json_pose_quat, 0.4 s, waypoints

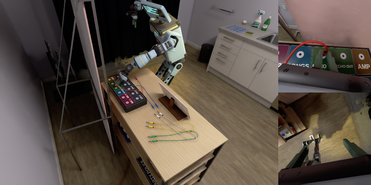R 337 -319 368, 0 0 -100, 0 -100 0, 110. L 703 503 113, 68 11 -73, 14 -99 -1, 13. Base. Camera 784 1744 1086, -18 -73 -66, -97 24 0
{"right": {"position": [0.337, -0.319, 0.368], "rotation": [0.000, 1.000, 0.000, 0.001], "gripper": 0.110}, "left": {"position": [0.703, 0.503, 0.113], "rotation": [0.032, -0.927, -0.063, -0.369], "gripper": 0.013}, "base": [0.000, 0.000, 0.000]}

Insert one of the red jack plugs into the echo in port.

{"right": {"position": [0.338, -0.319, 0.368], "rotation": [0.000, 1.000, 0.000, 0.000]}, "left": {"position": [0.702, 0.503, 0.093], "rotation": [0.030, -0.928, -0.062, -0.366], "gripper": 0.000}}
